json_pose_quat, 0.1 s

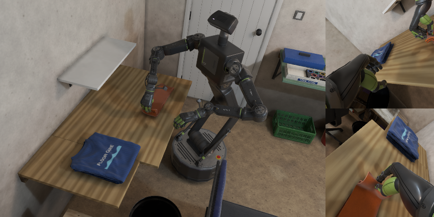R 541 -33 78, -15 -13 -98, 75 63 -20, 2, tips 15 36 124, 22 52 126, 8 55 127, -13 48 122, -27 49 110. L 480 242 137, 42 -11 -90, -87 23 -44, 36, tips 15 -21 124, 21 -72 125, 4 -72 125, -12 -73 122, -28 -75 109. Base. Camera 1257 1215 1327, -42 -63 -65, -86 50 7
{"right": {"position": [0.541, -0.033, 0.078], "rotation": [0.042, -0.422, -0.901, 0.091], "gripper": 0.002, "thumb": [0.015, 0.036, 0.124], "index": [0.022, 0.052, 0.126], "middle": [0.008, 0.055, 0.127], "ring": [-0.013, 0.048, 0.122], "little": [-0.027, 0.049, 0.110]}, "left": {"position": [0.480, 0.242, 0.137], "rotation": [0.136, -0.593, 0.774, -0.178], "gripper": 0.036, "thumb": [0.015, -0.021, 0.124], "index": [0.021, -0.072, 0.125], "middle": [0.004, -0.072, 0.125], "ring": [-0.012, -0.073, 0.122], "little": [-0.028, -0.075, 0.109]}, "base": [0.000, 0.000, 0.000]}

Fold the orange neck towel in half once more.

{"right": {"position": [0.527, -0.044, 0.097], "rotation": [0.038, -0.422, -0.902, 0.080], "gripper": 0.000, "thumb": [0.021, 0.080, 0.099], "index": [0.018, 0.025, 0.112], "middle": [0.005, 0.038, 0.117], "ring": [-0.012, 0.047, 0.121], "little": [-0.027, 0.049, 0.109]}, "left": {"position": [0.479, 0.241, 0.138], "thumb": [0.015, -0.022, 0.124], "little": [-0.027, -0.075, 0.109]}}
